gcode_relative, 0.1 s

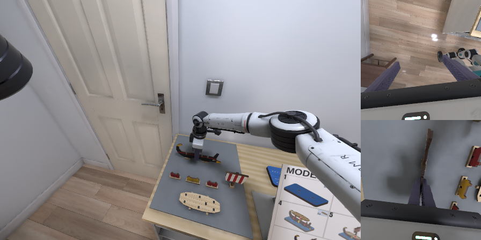R 585 -150 36, 0 0 -100, -94 34 0, 5. L 329 501 368, 0 0 -100, 0 -100 0, 128. Base. Camera 158 -10 593, 82 -9 -57, -11 -99 0

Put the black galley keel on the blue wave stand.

T1 G91 G1 X0.0 Y0.0 Z6.9 A0.0 B0.0 C0.0 S0.0
